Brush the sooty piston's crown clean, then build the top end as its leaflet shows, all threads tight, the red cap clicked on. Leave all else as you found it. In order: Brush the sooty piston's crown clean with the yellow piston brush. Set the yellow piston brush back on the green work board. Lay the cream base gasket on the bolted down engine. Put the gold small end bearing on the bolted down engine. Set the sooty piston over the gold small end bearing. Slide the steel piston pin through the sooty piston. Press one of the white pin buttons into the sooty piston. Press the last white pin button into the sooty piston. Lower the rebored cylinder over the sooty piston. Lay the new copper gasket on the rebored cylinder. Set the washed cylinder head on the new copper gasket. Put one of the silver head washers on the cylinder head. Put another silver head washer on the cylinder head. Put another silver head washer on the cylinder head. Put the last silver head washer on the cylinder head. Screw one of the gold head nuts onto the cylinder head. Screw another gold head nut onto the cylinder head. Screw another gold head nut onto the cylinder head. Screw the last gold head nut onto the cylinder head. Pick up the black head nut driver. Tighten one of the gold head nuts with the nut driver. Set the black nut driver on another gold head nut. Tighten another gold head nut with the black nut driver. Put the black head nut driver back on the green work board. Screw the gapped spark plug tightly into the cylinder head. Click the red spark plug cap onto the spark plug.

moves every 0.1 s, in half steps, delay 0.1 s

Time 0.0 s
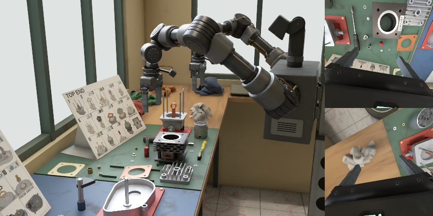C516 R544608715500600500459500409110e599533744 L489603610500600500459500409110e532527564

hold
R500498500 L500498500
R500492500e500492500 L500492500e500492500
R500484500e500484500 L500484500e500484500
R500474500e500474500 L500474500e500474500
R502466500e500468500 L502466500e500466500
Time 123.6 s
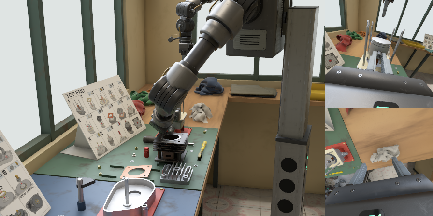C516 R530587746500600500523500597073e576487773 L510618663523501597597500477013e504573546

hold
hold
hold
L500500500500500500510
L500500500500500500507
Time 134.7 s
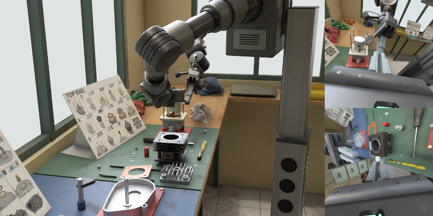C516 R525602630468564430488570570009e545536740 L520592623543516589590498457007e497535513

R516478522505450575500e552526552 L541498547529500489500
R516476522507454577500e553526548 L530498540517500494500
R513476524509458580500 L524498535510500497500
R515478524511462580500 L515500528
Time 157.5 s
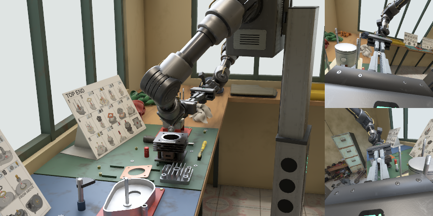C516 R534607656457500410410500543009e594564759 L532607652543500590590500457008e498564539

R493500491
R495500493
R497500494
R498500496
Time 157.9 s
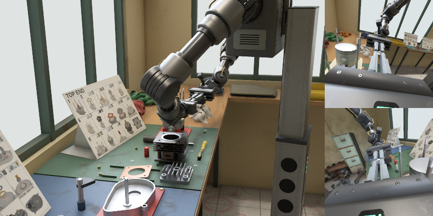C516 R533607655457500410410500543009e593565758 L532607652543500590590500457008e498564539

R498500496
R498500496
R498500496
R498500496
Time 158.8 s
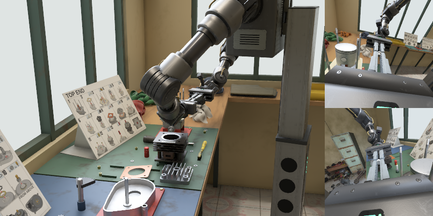C516 R533607654457500410410500543009e593565757 L532607652543500590590500457008e498564539

hold
hold
R500498500
R502498502500500500513
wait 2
R500500500
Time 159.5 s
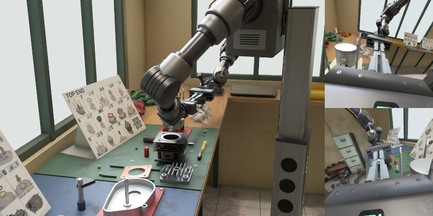C516 R533607654457500410410500543009e593565757 L532607652543500590590500457008e498564539

hold
hold
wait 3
R498500498
R498500496
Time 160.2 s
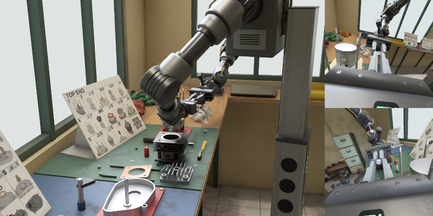C516 R533607654457500410410500543022e593565757 L532607652543500590590500457008e498564539

R498500496
R498500496
hold
hold
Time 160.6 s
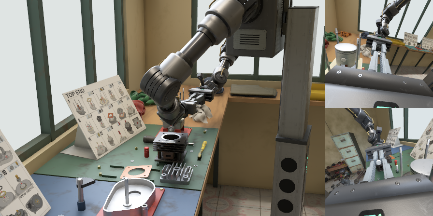C516 R533607653457500410410500543022e592566757 L532607652543500590590500457008e498564539

hold
hold
R502500502
hold
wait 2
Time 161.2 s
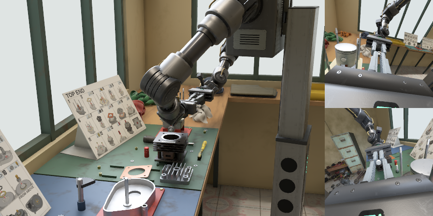C516 R533607653457500410410500543022e592566757 L532607652543500590590500457008e498564539

hold
R498500498
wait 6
R502500500500500500490
hold
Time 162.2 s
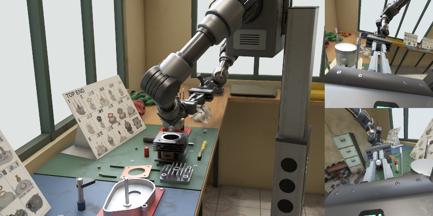C516 R532607653457500410410500543022e592566757 L532607652543500590590500457008e498564539

hold
hold
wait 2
R500498500500500500497 L500500500500500500512
hold
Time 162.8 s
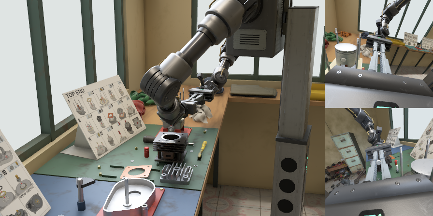C516 R533607653457500410410500543014e592566757 L532607652543500590590500457008e498564539

hold
hold
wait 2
R503500510 L497500494
R510502521500498500500 L493500487500500500488
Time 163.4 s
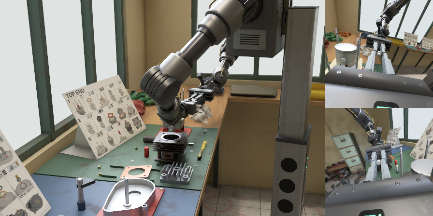C516 R533607653457500410410500543014e592566757 L532607652543500590590500457020e498564539

R515508544500496500500 L483500476500498500500
R517514564500492500500 L471502474500496500500
R513520592500490500500 L447508492500488500500
R506526605500486500500 L427514518500482500500
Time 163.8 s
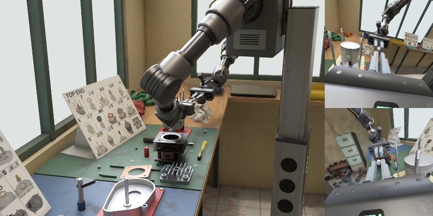C516 R535609665461500408408500539014e596561762 L527607648540500592592500460006e498562535

R481532611498484500500 L411518538500476500500
R451534605498482500500 L409522542500474500500
R426534582498482500500 L426536532500478500500
R412528560500484500500 L453548523500486500500
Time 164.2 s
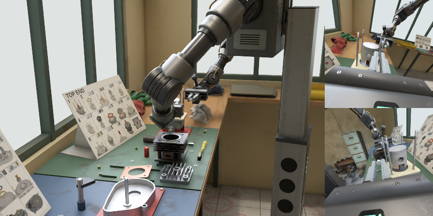C516 R529615685471499404404500529014e592559762 L511612655526500596596500474006e500566539

R418522527500488500500 L479544522
R435514506502492500500 L499530526
R459508487 L507514527
R480502480 L508506521
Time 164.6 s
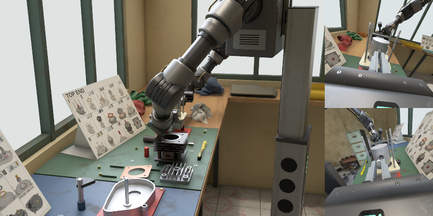C516 R517618688477500403403500523014e582562755 L509618658524500597597500476006e501570544

R494502481 L503500512
hold
hold
hold
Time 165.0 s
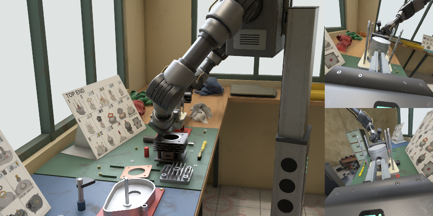C516 R515619685477500403403500523014e580563753 L509618661524500597597500476006e502571546

hold
L502500504
L503500508
L505500513
L504500517
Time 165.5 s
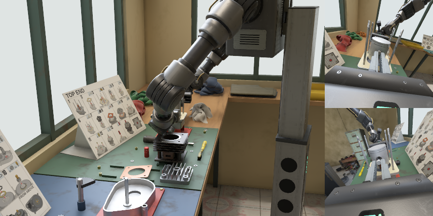C516 R515619685477500403403500523014e580563753 L510618662524500597597500476006e502572547

L504500515
L505500513
hold
hold
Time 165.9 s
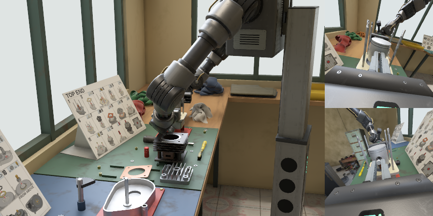C516 R515619685477500403403500523014e580563753 L510618664524500597597500476006e502572549

hold
hold
R498500496
R497500492
R496500485 L500498500
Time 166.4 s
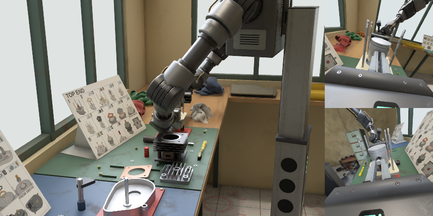C516 R515619685477500403403500523014e580563753 L510618664524500597597500476006e502572549

R496500485
hold
L500500500
hold
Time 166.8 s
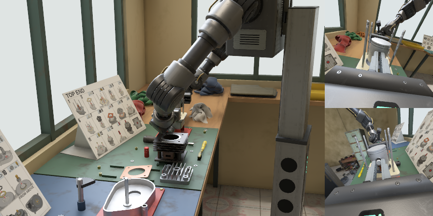C516 R514619683477500403403500523014e579563752 L510618664524500597597500476006e502572549

hold
R500498498
R499498494
R497500490
R497500488
R497500488
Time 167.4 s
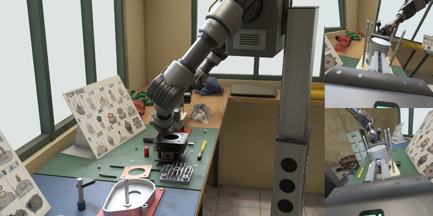C516 R514618682477500403403500523014e579563752 L510618664524500597597500476006e502572549

R497500490
R497500490
R499500492
R499500494
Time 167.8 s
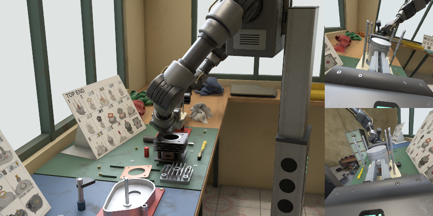C516 R513619680477500403403500523014e578564751 L510618664524500597597500476006e502572549

hold
hold
R500500498500500500506
hold
hold
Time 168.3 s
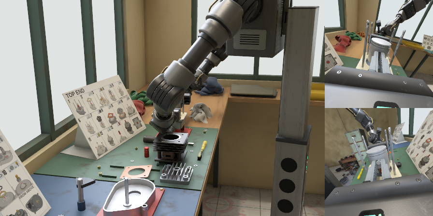C516 R513619679477500403403500523014e578564751 L510618664524500597597500476006e502572549

hold
R500498502
R502498504
R503500508
R503500510
